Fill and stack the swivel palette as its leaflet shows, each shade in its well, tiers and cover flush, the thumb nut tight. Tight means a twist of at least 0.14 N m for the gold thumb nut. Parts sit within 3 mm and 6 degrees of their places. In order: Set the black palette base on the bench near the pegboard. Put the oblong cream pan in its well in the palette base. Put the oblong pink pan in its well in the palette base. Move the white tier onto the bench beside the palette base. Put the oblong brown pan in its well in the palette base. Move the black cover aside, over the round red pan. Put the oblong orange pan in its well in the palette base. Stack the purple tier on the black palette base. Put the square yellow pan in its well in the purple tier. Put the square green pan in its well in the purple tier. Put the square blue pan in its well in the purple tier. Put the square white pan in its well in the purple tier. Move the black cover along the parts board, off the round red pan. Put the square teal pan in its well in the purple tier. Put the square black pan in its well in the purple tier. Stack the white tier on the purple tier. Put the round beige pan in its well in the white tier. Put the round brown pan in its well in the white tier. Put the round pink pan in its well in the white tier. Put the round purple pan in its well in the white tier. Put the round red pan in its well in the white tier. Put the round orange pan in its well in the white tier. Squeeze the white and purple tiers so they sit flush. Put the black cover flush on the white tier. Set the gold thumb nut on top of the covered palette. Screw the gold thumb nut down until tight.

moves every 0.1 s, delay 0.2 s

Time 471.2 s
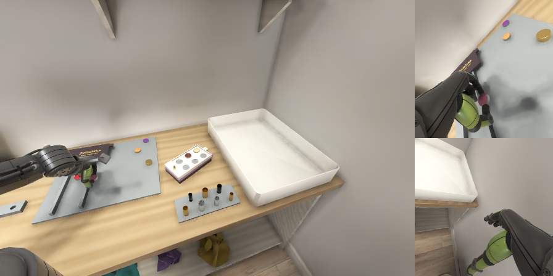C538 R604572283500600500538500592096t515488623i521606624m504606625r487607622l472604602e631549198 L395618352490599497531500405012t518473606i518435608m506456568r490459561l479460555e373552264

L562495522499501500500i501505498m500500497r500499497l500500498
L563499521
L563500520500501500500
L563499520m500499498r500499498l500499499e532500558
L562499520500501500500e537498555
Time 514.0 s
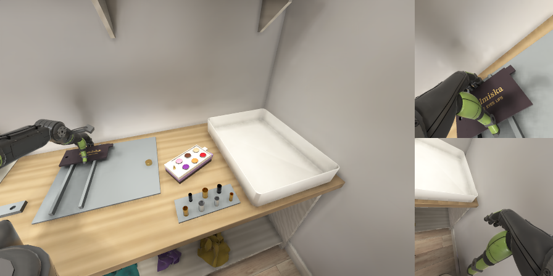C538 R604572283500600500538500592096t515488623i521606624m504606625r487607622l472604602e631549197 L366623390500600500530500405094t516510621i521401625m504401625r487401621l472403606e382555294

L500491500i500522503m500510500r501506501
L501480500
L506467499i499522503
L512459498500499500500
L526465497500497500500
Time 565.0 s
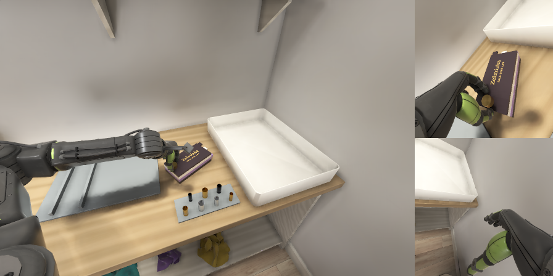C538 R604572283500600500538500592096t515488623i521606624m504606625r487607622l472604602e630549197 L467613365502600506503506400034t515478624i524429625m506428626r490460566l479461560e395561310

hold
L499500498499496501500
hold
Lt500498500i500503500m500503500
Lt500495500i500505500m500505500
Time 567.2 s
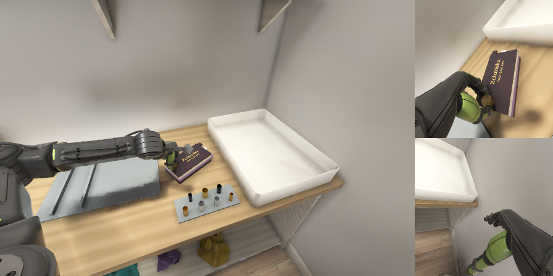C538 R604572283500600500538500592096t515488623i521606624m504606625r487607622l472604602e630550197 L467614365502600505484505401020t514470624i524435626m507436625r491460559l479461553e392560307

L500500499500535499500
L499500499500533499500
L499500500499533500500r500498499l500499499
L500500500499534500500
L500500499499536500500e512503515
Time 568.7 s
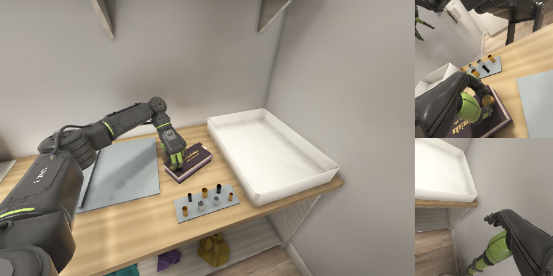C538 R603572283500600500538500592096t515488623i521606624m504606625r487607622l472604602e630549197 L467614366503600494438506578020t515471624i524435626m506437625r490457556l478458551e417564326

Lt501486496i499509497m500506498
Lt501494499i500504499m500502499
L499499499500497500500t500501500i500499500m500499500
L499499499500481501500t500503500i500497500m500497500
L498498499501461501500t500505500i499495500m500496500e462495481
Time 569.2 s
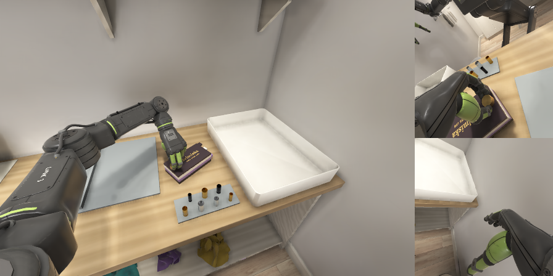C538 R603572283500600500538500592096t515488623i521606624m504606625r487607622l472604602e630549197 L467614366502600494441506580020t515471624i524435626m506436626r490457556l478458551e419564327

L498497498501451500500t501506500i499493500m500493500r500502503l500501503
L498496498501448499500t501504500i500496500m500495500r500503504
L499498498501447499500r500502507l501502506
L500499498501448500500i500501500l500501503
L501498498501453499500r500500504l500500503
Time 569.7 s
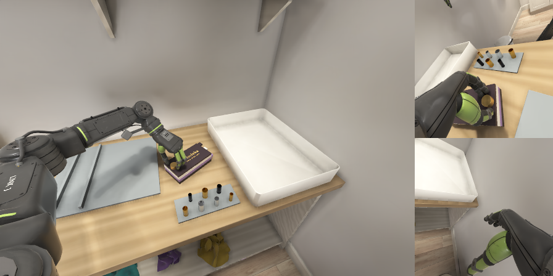C538 R604572283500600500538500592096t515488623i521606624m504606625r487607622l472604602e630549197 L466613366504600497404504527034t515478624i523428626m507429626r490459559l478459553e401562316

L501498498501459499500r500500502l500500502
L501498498501463499500r500500502
L501498499501465500500r500500502
L501498499501466500500l501500501
L501499499501466500500
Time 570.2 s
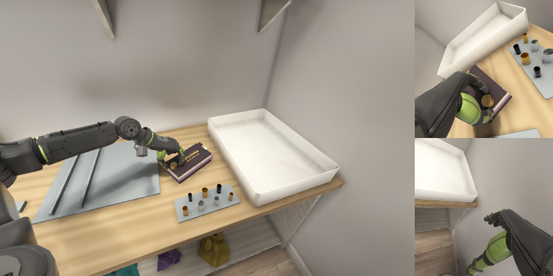C538 R604572283500600500538500592096t515488623i521606624m504606625r487607622l472604602e630550197 L466614365505600501415504448034t515478624i523429626m507428626r490460565l478460558e388558303

L500500498500462500500
L501499499501459500500l500501501
L501499500501455500500
L501499501501451500500e527509529
L501500500501449501500
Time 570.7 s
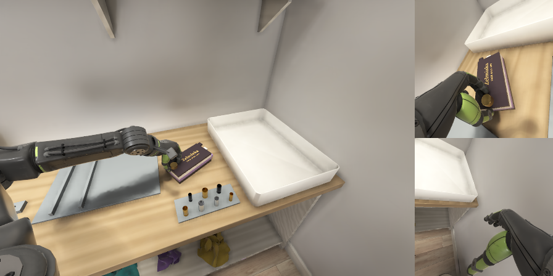C538 R604572283500600500538500592096t515488623i521606624m504606625r487607622l472604602e630550197 L466614365503600504465505406034t515478624i523429626m507428626r490460566l479460559e389559304

L501501500500448501500
L500502499500459501500
L500500499500479501500
hold
hold
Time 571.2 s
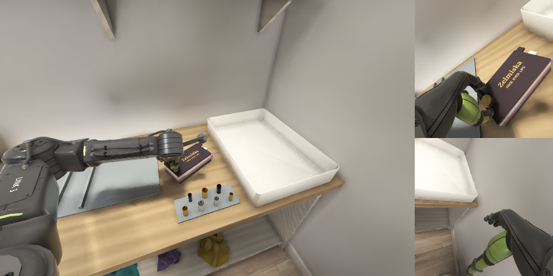C538 R603572283500600500538500592096t515488623i521606624m504606625r487607622l472604602e630550197 L467614365499600507549506413034t515478624i523429626m507428626r490460566l479461559e405565319

L499500499
hold
Lt500496500i500507499m500506499
hold
Lt500496500m500505500
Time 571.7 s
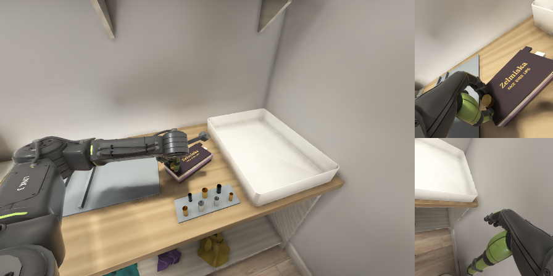C538 R604572283500600500538500592096t515488623i521606624m504606625r487607622l472604602e630550197 L466614365498600506553506416034t515478624i523429626m507428626r490460566l479461559e407566320

Lt500496500i501500500m500504500
Li500499500m500504500
Lt500496500m500505500
Lt500498500i499502500m500501500
Lt500493498i499505499m500504498r500500498l500500499
Lt501488496i499508498m499507496r500500497l501500497
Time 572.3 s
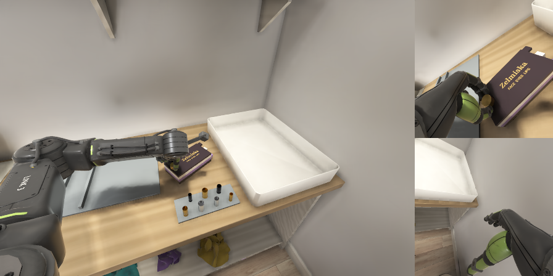C538 R604572283500600500538500592096t515488623i521606624m504606625r487607622l472604602e630550197 L466614365498600506553506416023t516472624i524433625m507435626r490460566l479461559e407566320

Lt501486496
L500499499500503500500t501490498i500505499m500506498r500500497
L500499500500516500500r500500497l501499497
L499499500500530500500m500505499
L499499500499543499500m500505498r500500497
L499500500499549499500t500490497r500500497l500500498
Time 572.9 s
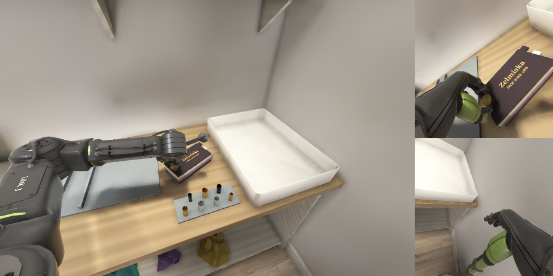C538 R604572283500600500538500592096t515488623i521606624m504606625r487607622l472604602e630550197 L466614365498600506545506411021t515471624i524434625m506436625r490460562l479461556e405565318

L499500500500549499500i499506499l500500498
L500500500500546499500t500488496i499507498m500506498r500499497l500500498
L500500500499541499500t501486496i499508498m500507497l500499498
L500500500499537499500
L500500501500534499500r499499499
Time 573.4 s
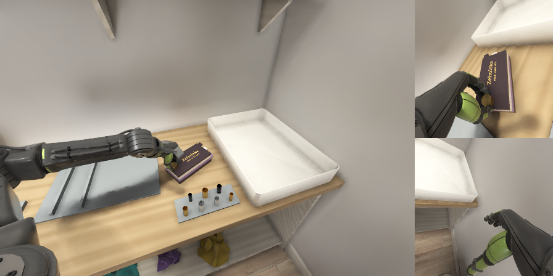C538 R604572283500600500538500592096t515488623i521606624m504606625r487607622l472604602e630550197 L466614365502600504464505407021t515471624i524434626m506436625r491460558l479460552e389559304

L500499501500534499500l500499500
L501499501500534499500
L501500501500535499500r500498499e509500512
L501500500500537499500
L501499501500543500500
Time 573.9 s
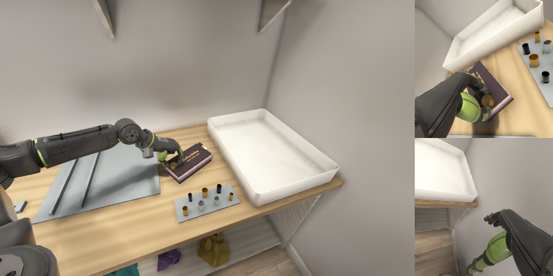C538 R604572283500600500538500592096t515488623i521606624m504606625r487607622l472604602e630550197 L466614366505600501415505447020t516471624i524435625m507436624r490458556l478458551e389558303

L502499501500549500500
L502499501499553499500
L502499500499554499500
L502499500500554500500
L502499500500549500500e550500528
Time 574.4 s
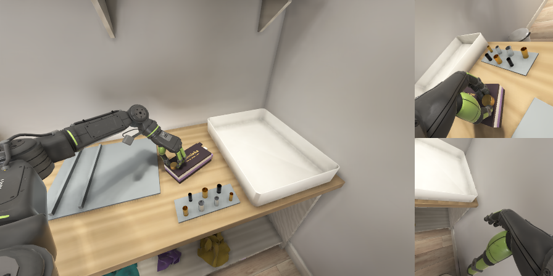C538 R604572283500600500538500592096t515488623i521606624m504606625r487607622l472604602e630549197 L467614366505600496403506526020t516471624i524435625m507437624r490457556l478458551e402562316

L501498500500530500500
L500498500500511501500
Li498509497m499504498
hold
Lt498491498i498506498m500502500
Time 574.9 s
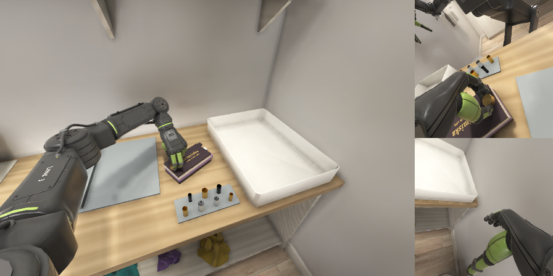C538 R603572283500600500538500592096t515488623i521606624m504606625r487607622l472604602e630550197 L467614366502600493440507579020t517471624i524434626m507437624r490457556l478458551e419563327

hold
Lt499496499i500503499m500501500
L500499499500499500500t501500500i501500500m500501499
L499499499500485500500t500502500i500498500m500498499
L498498499501465500500t500504500i500496500m500496500
L497497498501453500500t500504500i500496500m500495500
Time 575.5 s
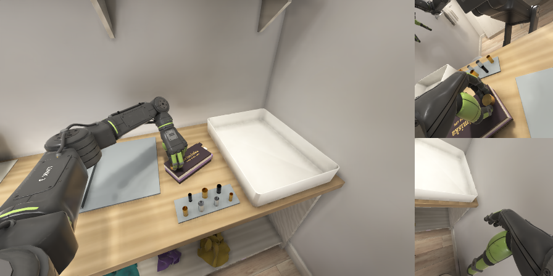C538 R604572283500600500538500592096t515488623i521606624m504606625r487607622l472604602e630550197 L467614366502600494437506578022t517472624i525433625m506437624r490457556l478458551e420563327

L497497497500449500500e451494467
L498498497500449500500t500502500i500499500m500497500r500502504l500502502
L499499497501448499500t499502500l501503503
L500499497501452499500m500498501r500502507l501502505
L500499497500459499500t499501500r500500504
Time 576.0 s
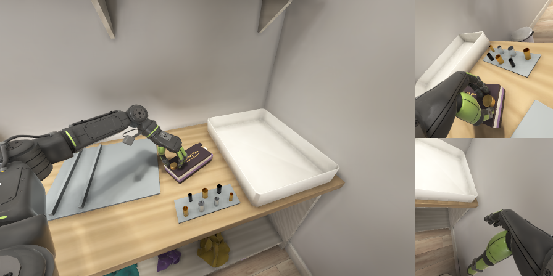C538 R604572283500600500538500592096t515488623i521606624m504606625r487607622l472604602e630550197 L467614366505600497400505502031t517476624i524429626m506431624r490458558l478459552e399562314

L500499498500464500500t499501500m500499501r500500504l500500503
L500499498501465500500
L500499498501465500500r500500502l500500502
L500499498500466500500r500500502
L501499499500464500500l500500502
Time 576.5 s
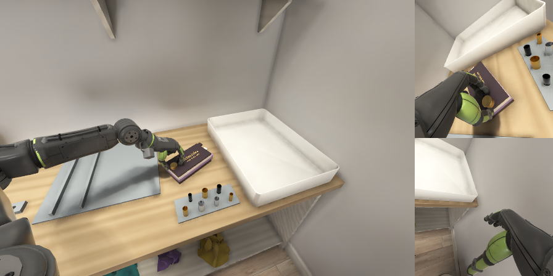C538 R604572283500600500538500592096t515488623i521606624m504606625r487607622l472604602e630550197 L467614365506600502424506435033t515477624i524429626m506429626r490459564l479461557e388558302

L501499500501461500500r500501501
L501499500501458500500r500501501
L500500500501453500500e523511525
L500500500501449500500
L500500500500448501500
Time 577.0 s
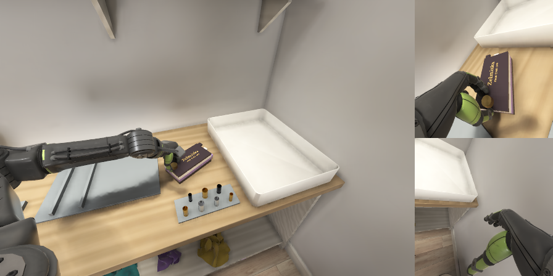C538 R604572283500600500538500592096t515488623i521606624m504606625r487607622l472604602e630550197 L467614365504600506485506401033t515478624i524429626m506429626r490460566l478461559e390560305

L500501500500455501500e541512531
L501501499500473501500
hold
hold
hold
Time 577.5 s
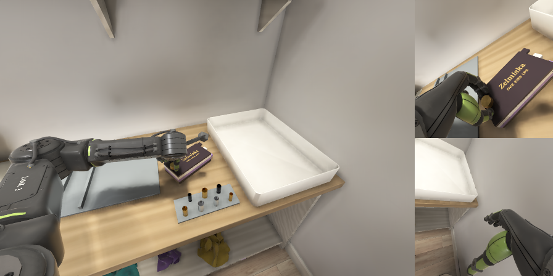C538 R603572283500600500538500592096t515488623i521606624m504606625r487607622l472604602e630549197 L467614365499600508553507415033t515478624i524429626m506429626r490460566l478461559e406565319

hold
Lt500495500i499506500m500505500
hold
Li500506500m500506500
L499499499t500496500i500506500m500506500
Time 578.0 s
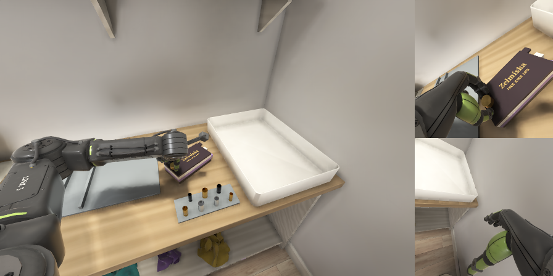C538 R604572283500600500538500592096t515488623i521606624m504606625r487607622l472604602e630550197 L467614365499600507553507415029t515476624i524431626m506431626r490460566l478461559e407566320

Lt500496500i500501500m500506500
Lt500499500i500502499m500502499
Lt500493498i499505498m500504497r500500499l501500499
Lt500488497i499508498m500506497r500500497l501500497
L500499499500505500500i499507498
L499499499500518500500i499508498m500507498r500500497
L499500499499533500500t501489497r500500497l501500497
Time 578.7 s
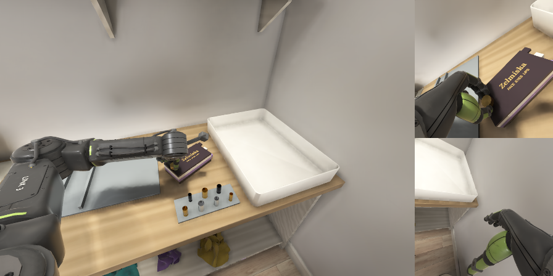C538 R604572283500600500538500592096t515488623i521606624m504606625r487607622l472604602e630549197 L467614365499600507553507415021t516472624i524435625m506436625r490460565l479461558e407565319

L499500499499545499500t501488496m500507497
L499500499499551499500t501486496i498508498m500508497r500500497
L499500499500549499500t501484496i498509498m500509497r500500497l500500498
L499500499500545499500t501485495
L499500499500540499500r500499497l500499498
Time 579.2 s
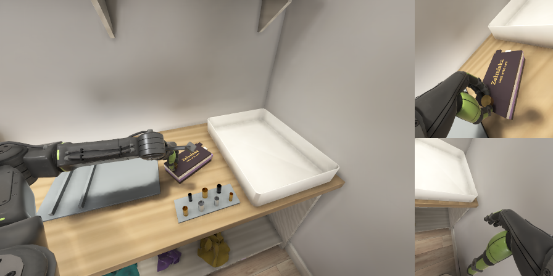C538 R604572283500600500538500592096t515488623i521606624m504606625r487607622l472604602e630550197 L467614365502600506503505400020t516471624i524436625m506436625r490460561l480461554e393561308

L499500499499536498500m499510496
L499500500499534499500l500499499
L500500500500534499500
L500500500500534499500t500485496r499499499l500499499
L500500500499535499500e510501513
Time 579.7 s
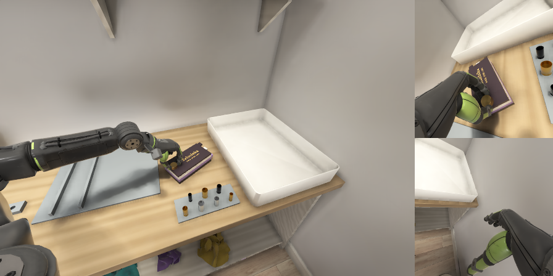C538 R604572283500600500538500592096t515488623i521606624m504606625r487607622l472604602e630550197 L467614365506600501429505430019t516470624i524436626m506436625r491459557l479460552e387558302

L500500500499538499500
L500500500500545499500i499509497m501508497r500498499l500499500e524516524
L500500500500545499500
L500499499500528499500
L500499499500510500500
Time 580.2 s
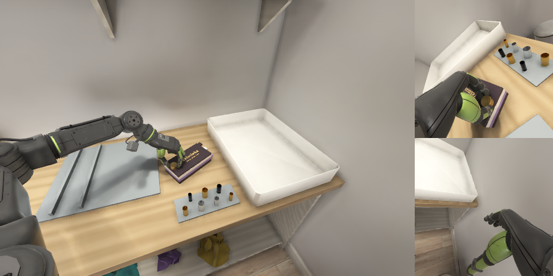C538 R604572283500600500538500592096t515488623i521606624m504606625r487607622l472604602e630550197 L467614366506600497400506492019t516471624i524436626m506437625r490458556l478459551e394561310

hold
hold
Lt500489497i499505498m500505498
L500499500500495500500t500498500i500501500m500501500
L499498499500481500500t500502500i500498500m500499500
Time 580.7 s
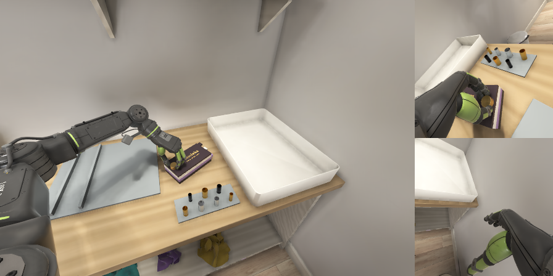C538 R604572283500600500538500592096t515488623i521606624m504606625r487607622l472604602e630550197 L467614365506600495402507517020t515471624i524437625m507437625r490457556l478458551e399564314

L499497499501466501500t500504500i500496500m500496500
L499497498501459501500t501506500i500493500m500493500r500501501l500500501
L499498498501458500500i499493500m500493499r500502504l501502503
L499499498501461499500t500502500i499496500m500496500l501503504
L500499498501465499500m500499500r500501507l501502506
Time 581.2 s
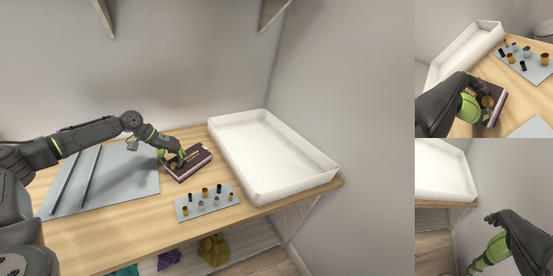C538 R604572283500600500538500592096t515488623i521606624m504606625r487607622l472604602e630550197 L466614365506600498403505476028t515476624i524433625m507432626r490457556l478458551e392561307

L501500498500466500500r500501505l500501504
L501501499500466500500r500501504l500500503
L501501499501466500500r500500502l500500502
L500499500501476500500r500500502
hold
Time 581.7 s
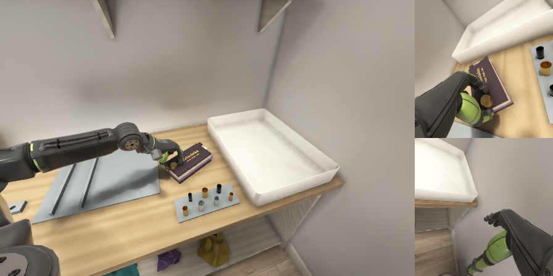C538 R604572283500600500538500592096t515488623i521606624m504606625r487607622l472604602e630550197 L466614365506600502439506421034t515478624i523428625m507428626r490460564l479461558e387558301

L500499501500498500500l500500501
L500500500
hold
hold
hold
L501500500
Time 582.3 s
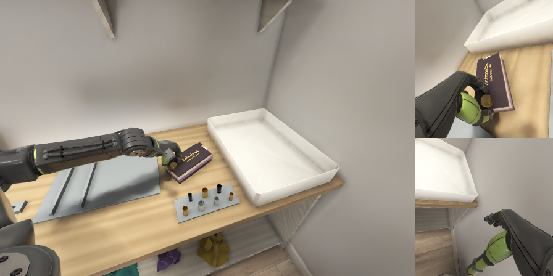C538 R604572283500600500538500592096t515488623i521606624m504606625r487607622l472604602e630550197 L467614365506600504457507410034t515478624i523428625m507428626r490460566l478461560e388559302

L502501500
L501501500
L500501500
L499502499
L500502499
L500499499
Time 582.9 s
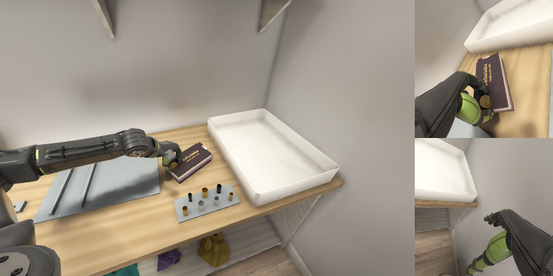C538 R604572283500600500538500592096t515488623i521606624m504606625r487607622l472604602e630550197 L467615365506600504457507410034t515478624i523428625m507429626r490460566l478461560e388560303

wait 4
Lm499501500
Lt500495500i500505500m500506500
L500498500
Li500505500m500505500
L500498500t499496500i500505500m500503500
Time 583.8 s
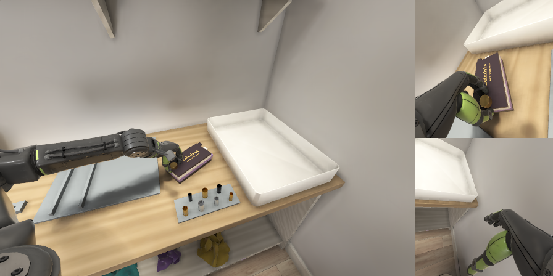C538 R604572283500600500538500592096t515488623i521606624m504606625r487607622l472604602e630550197 L467615365506600504457507410032t515477624i523429625m506430625r490460566l478461560e388560302

Lt499496500i500505500m500500499
Lt500501500i500505500
Lt500494498i500503499m500505498
Lt502482495i499508497m499511497r500500498l501500498
L499499499500501500500t502480494i499508497r500500497
L499499499500507500500t502478493i498510497m499511496l501500497
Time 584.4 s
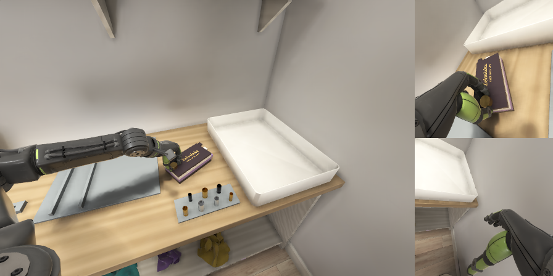C538 R604572283500600500538500592096t515488623i521606624m504606625r487607622l472604602e630550197 L467615365506600504457507410023t515473624i524436626m506434625r490460566l478461560e388559303

L499499499500513500500t502477492m500512495r500500497l501500497
L499499500500517499500t501476491i498511496r500500497
L499499500500518499500t501475491i498513496m500513495l500500498
L500498500500516500500t501474490i498513495m500514494r500500497l500500498
L500498500501512500500t501471488i497515495m500515494l500500498
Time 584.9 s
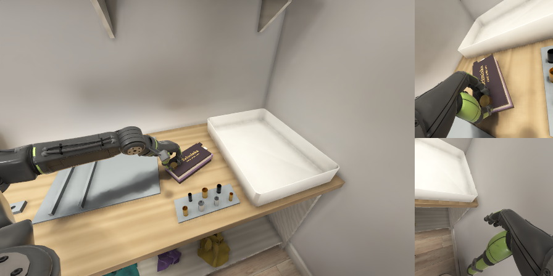C538 R604572283500600500538500592096t515488623i521606624m504606625r487607622l472604602e630550197 L467615365507600503443507418019t517470624i524437625m506435625r490460562l479461556e387559301

L500498500501507500500t501469487i497515494m500516493r500499497l500499498
Ll500499498
hold
Lr499499499l500499499
L500498500500501500500
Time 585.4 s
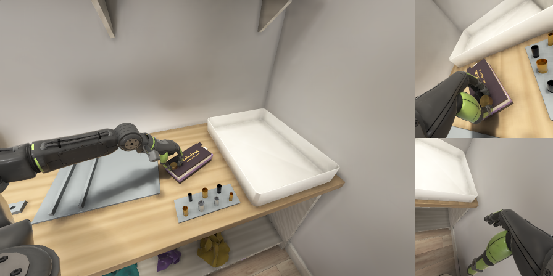C538 R604572283500600500538500592096t515488623i521606624m504606625r487607622l472604602e630550197 L467615365507600503429507430018t516470624i523437625m506436625r491459558l479460552e387559301

L499499500499507500500
L499499500499513500500r500499499l500499499
L499499500500517500500
L499499500500518500500
L499498500500515499500
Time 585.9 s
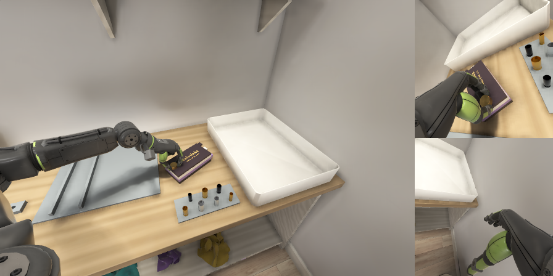C538 R604572283500600500538500592096t515488623i521606624m504606625r487607622l472604602e630550197 L467615365507600501420506440018t516470624i523437625m506436625r490458557l478459551e387559302

L500498500500512499500
L500498499500507500500
hold
hold
hold
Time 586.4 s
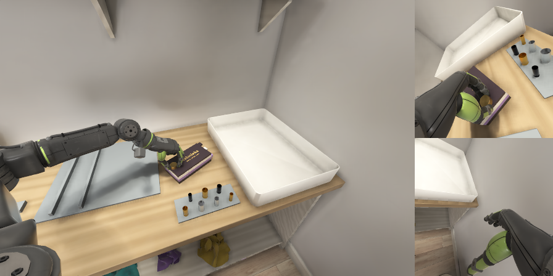C538 R604572283500600500538500592096t515488623i521606624m504606625r487607622l472604602e630549197 L467615365508600500410507458018t517470624i523437625m506436625r490458556l478458551e389560303

Lt499469487m499515494r500499499
hold
L501497499
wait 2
L500497499500507500500
L499497499500514500500
L499498500500514500500
L500498499500511500500
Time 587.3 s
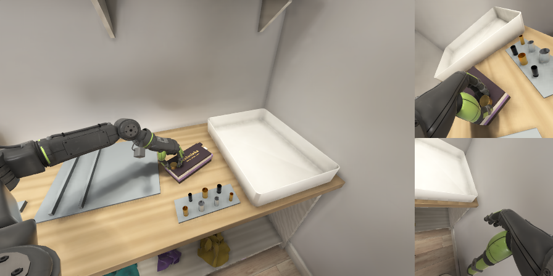C538 R604572283500600500538500592096t515488623i521606624m504606625r487607622l472604602e630549197 L467615365508600500409507458018t516470624i523437625m505436625r490457555l478458551e389560304

Lt498469487
L500497499500502500500
hold
hold
L500498499500506500500
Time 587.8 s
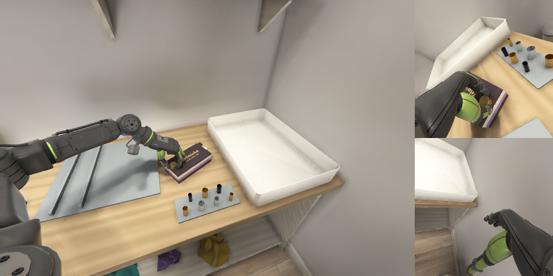C538 R604572283500600500538500592096t515488623i521606624m504606625r487607622l472604602e630549197 L466615365508600498403507476018t516470624i523438624m505436625r490457555l478458551e391562306

L500498499500510500500t497469486i499513495m501516493
L500498499500508500500
L500497499
hold
hold
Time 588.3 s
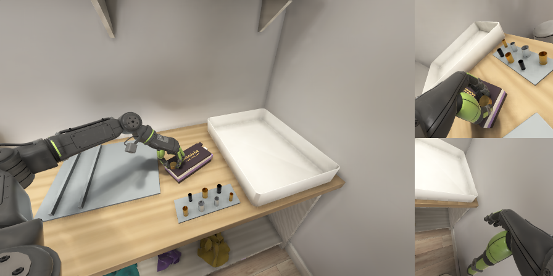C538 R604572283500600500538500592096t515488623i521606624m504606625r487607622l472604602e630549197 L466615365507600497401507485018t517470624i524439624m507435626r490457555l478458551e392562307

Lt497484495i499506498m500508497
Lt500501500i499500500m500501500
Lt500502500i500498500m500498500
Lt500503500i500496500m500496500
Lt499506499i500492500m500494499r500501502l500501501
Lt498506500r500502506l501503503
Lt498504500i500495501r500501504l501502505
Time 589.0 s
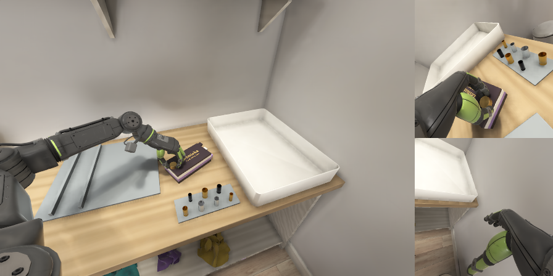C538 R604572283500600500538500592096t515488623i521606624m504606625r487607622l472604602e630549197 L466614365507600498401507485025t517474624i524436624m507432626r490457556l478458551e392562308

Lm499500500r500503504
Lt500499500m500501500r500501505l500500502
Ll500500503
Ll500500503
Lr500500502
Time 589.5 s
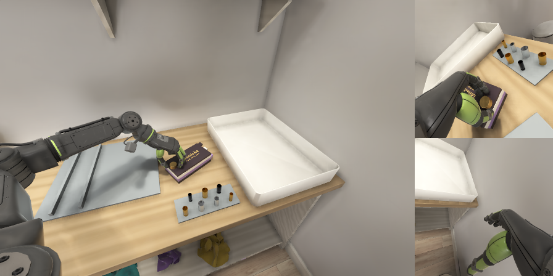C538 R604572283500600500538500592096t515488623i521606624m504606625r487607622l472604602e630550197 L466614365507600498401507485034t515478624i524429626m506429625r490460563l479461556e393562308

Ll500500502
Lr500500501
hold
L500500500
hold
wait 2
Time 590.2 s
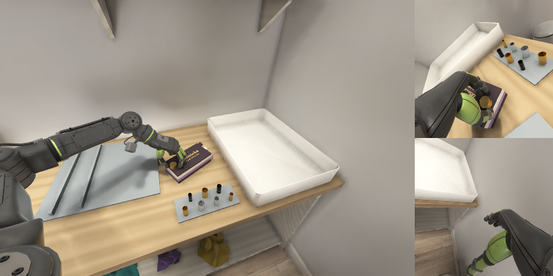C538 R604572283500600500538500592096t515488623i521606624m504606625r487607622l472604602e630550197 L466615365507600497401507485033t515477624i524429626m507429625r490460566l478461559e393562308

L500492499t500503500i500497500m500497500
L500482499
L500471500
L500465500e500489502
L500467500
L500473499
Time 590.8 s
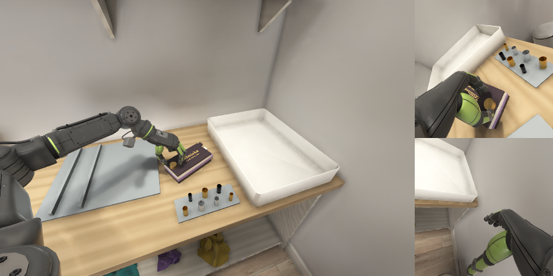C538 R604572283500600500538500592096t515488623i521606624m504606625r487607622l472604602e630550197 L466608365507600498401507485038t515480624i524426626m507426625r490460566l478461559e392561308

L500485499
hold
hold
hold
hold
